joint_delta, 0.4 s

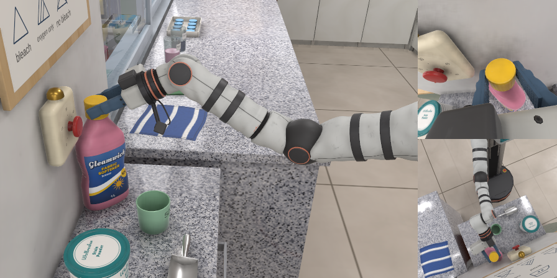R joints 58 22 60 34 -58 -20, 708 -349 251, 90 12 -42, 13 -99 0, 48. Torso joints 838. Camera 447 462 684, 2 -86 -51, -100 -4 3

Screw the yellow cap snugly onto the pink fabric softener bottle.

R507486472466515532490
